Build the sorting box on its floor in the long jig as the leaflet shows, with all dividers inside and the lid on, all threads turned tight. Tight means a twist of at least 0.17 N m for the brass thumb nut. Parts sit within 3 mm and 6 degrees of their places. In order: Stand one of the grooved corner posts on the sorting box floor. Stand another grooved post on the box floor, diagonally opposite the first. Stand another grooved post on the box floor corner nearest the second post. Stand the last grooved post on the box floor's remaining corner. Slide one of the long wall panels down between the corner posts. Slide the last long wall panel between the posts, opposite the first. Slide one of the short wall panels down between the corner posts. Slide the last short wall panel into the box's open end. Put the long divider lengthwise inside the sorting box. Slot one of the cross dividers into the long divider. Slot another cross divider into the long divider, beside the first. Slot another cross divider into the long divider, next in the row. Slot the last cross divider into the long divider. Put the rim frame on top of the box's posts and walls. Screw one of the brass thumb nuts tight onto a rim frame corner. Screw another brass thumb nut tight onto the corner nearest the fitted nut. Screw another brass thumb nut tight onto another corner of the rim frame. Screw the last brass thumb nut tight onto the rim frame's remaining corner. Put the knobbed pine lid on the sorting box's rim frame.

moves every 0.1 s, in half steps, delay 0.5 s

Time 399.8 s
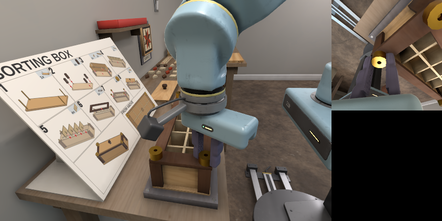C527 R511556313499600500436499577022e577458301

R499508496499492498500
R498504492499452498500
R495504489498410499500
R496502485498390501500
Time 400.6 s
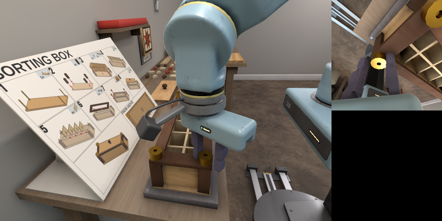C527 R510556313500600501421499562032e574456305

R507500488500388500500
R509500489498388501500
R512498492498388501500
R513498496501390502500
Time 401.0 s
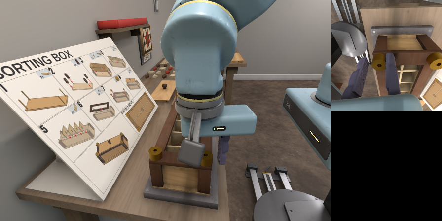C527 R509556309499600500402499482032e571451313

R512498499501390502500
R513500501500390500500
R512500505500392500500
R512500507500390500500
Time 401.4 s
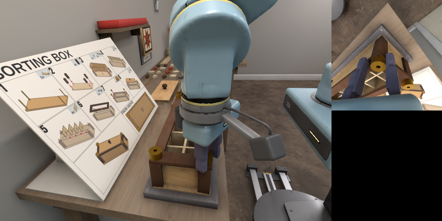C527 R511557306500600500450500413032e567447322

R511498509498388501500
R506498513498390501500
R502500514501398502500
R500500508501436502500
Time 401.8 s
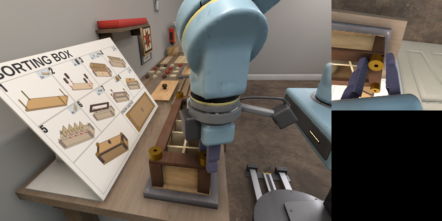C527 R514556306500600500532500405032e564445331

hold
hold
hold
R498500499500512500468e504500491
